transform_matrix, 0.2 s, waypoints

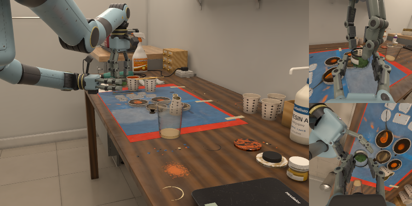R 618 -91 921, -1 0 -100, 94 -34 -1, 41. L 619 -97 885, 34 -94 0, -94 -34 0, 66. Camera -356 -695 1144, 87 41 -29, 42 -91 0
right matrix: 0.344 0.939 -0.010 0.618 0.939 -0.344 0.000 -0.091 -0.004 -0.009 -1.000 0.921; gripper: 0.041
left matrix: 0.000 -0.941 0.338 0.619 -0.005 -0.338 -0.941 -0.097 1.000 -0.002 -0.004 0.885; gripper: 0.066

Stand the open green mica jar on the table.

right matrix: 0.343 0.939 -0.008 0.617 0.939 -0.343 0.001 -0.094 -0.002 -0.008 -1.000 0.920; gripper: 0.031
left matrix: 0.000 -0.941 0.339 0.618 -0.005 -0.339 -0.941 -0.093 1.000 -0.002 -0.005 0.885
